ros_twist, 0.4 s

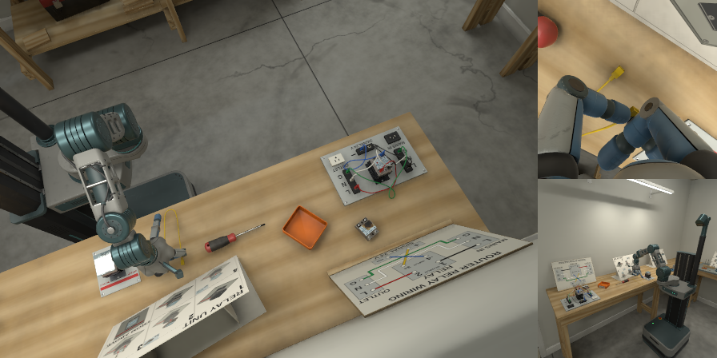R 220 -414 900, 2 10 -100, -99 13 -1, 1, tips 0 -9 133, -24 0 99, 0 12 132, -131 0 131. Base. Camera 519 -735 1996, 7 38 -92, 93 -36 -7

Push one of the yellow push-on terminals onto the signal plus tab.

twist: {linear: {x: 0.001, y: 0.033, z: 0.122}, angular: {x: -0.13, y: -0.03, z: 0.03}}
gripper: {position: 0.000}
thumb: {thumb_x: 0.000, thumb_y: 0.000, thumb_z: 0.000}
index: {index_x: 0.000, index_y: 0.000, index_z: 0.000}
middle: {middle_x: 0.000, middle_y: 0.000, middle_z: 0.000}
ring: {ring_x: 0.000, ring_y: 0.000, ring_z: 0.000}
cmd_vel: {linear: {x: 0.000, y: 0.000}, angular: {z: 0.000}}
